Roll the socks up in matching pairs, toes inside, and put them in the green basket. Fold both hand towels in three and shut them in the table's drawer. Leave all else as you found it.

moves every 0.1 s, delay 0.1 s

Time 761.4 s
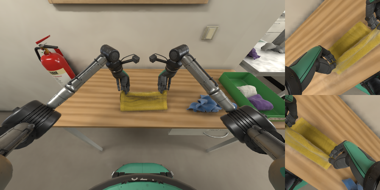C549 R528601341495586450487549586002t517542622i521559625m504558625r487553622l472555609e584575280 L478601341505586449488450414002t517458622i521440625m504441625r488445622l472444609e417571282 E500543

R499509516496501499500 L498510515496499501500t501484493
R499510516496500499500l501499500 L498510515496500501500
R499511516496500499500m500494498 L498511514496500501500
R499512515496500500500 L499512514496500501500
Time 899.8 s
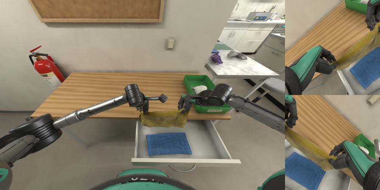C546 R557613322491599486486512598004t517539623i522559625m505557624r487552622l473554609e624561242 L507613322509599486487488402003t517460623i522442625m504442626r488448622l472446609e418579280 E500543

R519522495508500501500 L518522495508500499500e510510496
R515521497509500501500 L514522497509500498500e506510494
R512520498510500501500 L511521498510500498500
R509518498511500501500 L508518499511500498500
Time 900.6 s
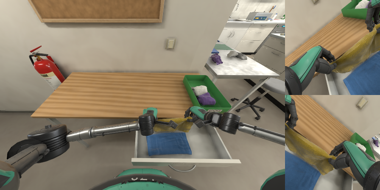C546 R569629320487599511486487598003t517540623i521559626m505557624r487552622l473554609e629548233 L519630320513599511486513402003t517460623i522442625m504442626r488447622l472446609e424587275 E500543

hold
hold
hold
hold
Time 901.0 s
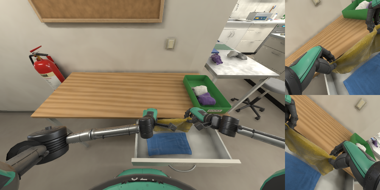C546 R569630320487598513486485598003t517540623i520559626m505557624r487552622l473554609e629549232 L519631321514598514487516402003t517459623i522441625m504442626r488447622l472446609e424588274 E500543

hold
hold
R500500500
hold
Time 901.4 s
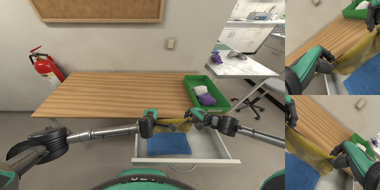C546 R569630320487598513486485598003t517540623i520559626m505557624r487552622l473554609e629549232 L519631321514598514487516402003t517459623i522441625m504442626r488447622l472446609e424588274 E500543

hold
hold
hold
hold
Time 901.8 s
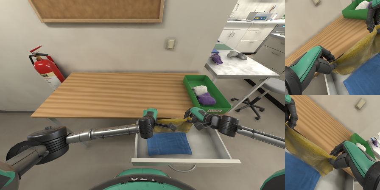C546 R569630320487598513486485598003t517540623i520559626m505557624r487552622l473554609e629549232 L519631321514598514487516402003t517459623i522441625m504442626r488447622l472446609e424588274 E500543

hold
hold
hold
hold
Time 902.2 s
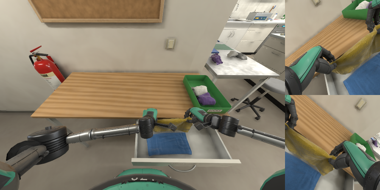C546 R569630320487598513486485598003t517540623i520559626m505557624r487552622l473554609e629549232 L519631321514598514487516402003t517459623i522441625m504442626r488447622l472446609e424588274 E500543

hold
hold
hold
hold
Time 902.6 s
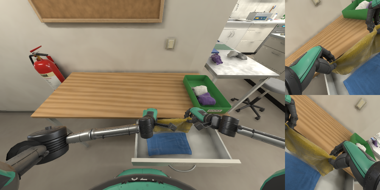C546 R569630320487598513486485598003t517540623i520559626m505557624r487552622l473554609e629549232 L519631321514598514487516402003t517459623i522441625m504442626r488447622l472446609e424588274 E500543

hold
hold
hold
hold
R500501501503500500500 L500501500502500500500
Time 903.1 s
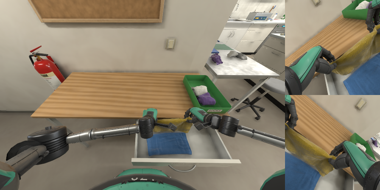C546 R569630320487598513486485598003t517540623i520559626m505557624r487552622l473554609e629549232 L519631321514598514487516402003t517459623i522441625m504442626r488447622l472446609e424588274 E500543

R500502502505500501500 L499502501504500500500
R500505501507500501500 L499505501507500500500
R500508501508500501500 L499508500508500499500
R499512499508500501500e497514493 L500511499508500499500
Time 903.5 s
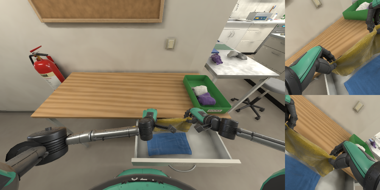C546 R569632321486597520486478597003t517540623i520559626m505557625r487552622l473554609e629550231 L518632321514597519487521403003t517459623i522441625m504442626r488447622l472446609e423588273 E500543

R499514498507500501500 L500514498507500499500
R500515496504500501500 L500514496
R500514493 L499513493
R500510489498500500500 L499510488498500500500e499502498
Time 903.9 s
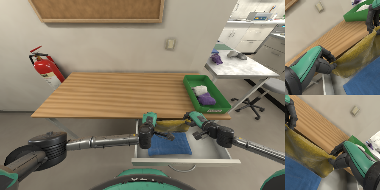C546 R569637321485594529487469594003t517540623i520559626m505557625r487552622l473554609e627557228 L518637321515595528487530406003t517459623i522441625m504442626r488447622l472446609e423591270 E500543

R500507485496500499500 L500507483496500501500
R500506483495500499500 L500506482496500501500
R500507484495500499500 L500507483495500501500
R500508485495500499500 L500508484495500501500
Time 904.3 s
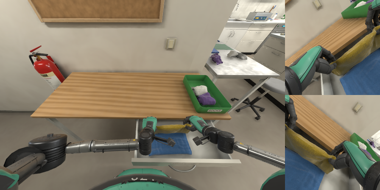C546 R569641315485596524487474596003t517540623i520559626m505557625r487552622l473554609e627555227 L518641314514596524487526404003t517459623i522441625m504442626r488447622l472446609e423592269 E500543

R500509485496500499500 L500509484495500501500
R500509485496500499500 L500510484496500500500
R500510486495500499500 L500510485496500500500
R500511486495500500500 L500510486496500501500e501501498
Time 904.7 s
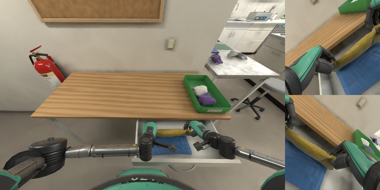C546 R569645308486597518487480597003t517540623i520559626m505557625r487552622l473554609e628554227 L518645307514598518487519403003t517459623i522441625m504442626r488447622l472446609e423594266 E500543

R500511487496500500500 L500511487496500501500
R500512487496500499500 L500512487496500501500
R500513487496500499500 L500513487496500500500
R500513488496500500500 L500513488496500500500
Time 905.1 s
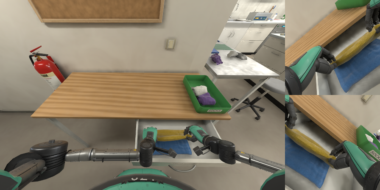C546 R569650302487598512486487598003t517540623i520559626m505557624r487552622l473554609e628555226 L518650301512599512486513402003t517459623i522441625m504442626r488447622l472446609e424595265 E500543

R500514488496500500500 L499514488496500501500
R500514489497500499500 L500514489497500501500
R500514489498500499500 L500514489498500500500
R500514490498500500500 L500514490498500500500
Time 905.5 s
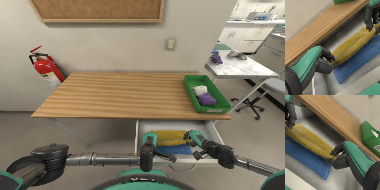C546 R569656297488599507486492599003t517540623i520559626m505557624r487552622l473554609e627557225 L518656296512599507486508401003t517460623i522442625m504442626r488447622l472446609e424597262 E500543

R500512492498500500500 L499512492498500500500
R500509494 L500509494
R500507496 L499507496499500500500e501500501
hold
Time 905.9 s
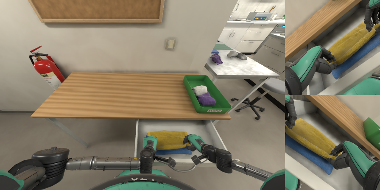C546 R569662294488599504486494599003t517540623i520559626m505557624r487552622l473554609e626561223 L518662292512599504486506401003t517460623i522442625m504442626r488448622l472446609e425598260 E500543

L500501500
hold
hold
R500500499499500500500 L500499500499500501500t500482493i498513496
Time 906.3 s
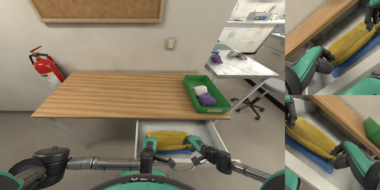C546 R569663293488599504486494599003t517540623i520559626m505557624r487552622l473554609e625561222 L518663292512599504486505401003t517460623i522442625m504442626r488448622l472446609e425598260 E500543

R500500499498500500500t501517493i500487495 L500499499498500501500t500483493i498512496
R501499498497500499500t500513496i500490497m500497499r500501500l500501500 L499499499498500500500t500488496i499509497m500505498r500499500l500498500
R501499497496500499500t499502499i500497499m499501500r500506500l499506500 L499500499497500500500t499498499i500503499m500501499r500495500l500494500
R501499497496500499500t498495501i500501500m499503501r500508500l500506500 L499500498496500501500t499506501i500498500m500498500r500492500
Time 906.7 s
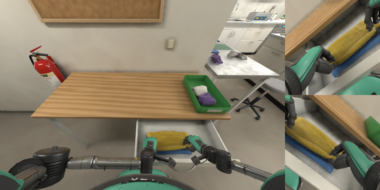C546 R569663293488599502486497599004t517539623i521559626m505557624r487553622l473554609e626561223 L518663292511599501486503401003t517460623i520442625m504442626r488447622l472446609e425598261 E500543

R501500496497500499500t498495501m500503501l500506500 L499499498496500501500t498506501i500499500l500494500
R500500496497500500500t498492500i500504499m500505500r500506500l500506500 L499499498497500500500t498508501i500495500m500496500r500494500l500493500
R500499496496500500500t499495500i500502500m500502500r500502500l500503500 L499499498497500500500i500497499m500498499r500498500l500496500
R500499497496500500500t500495500i500504500m500504500r500504500l500505500 L500499497496500501500t500505500i500496500m500496500r500496500l500495500
